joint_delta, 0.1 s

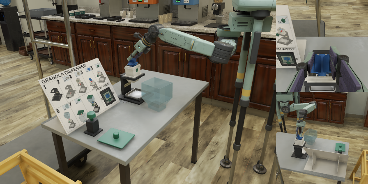R joints -86 96 76 110 84 56 -7, 779 171 262, 66 -24 -71, -35 -94 -1, 33. Torso joints 615. Base. Camera 375 1539 686, 24 -88 -42, -97 -25 -4

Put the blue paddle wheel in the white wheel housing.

R499498504502504497499468 B500500500
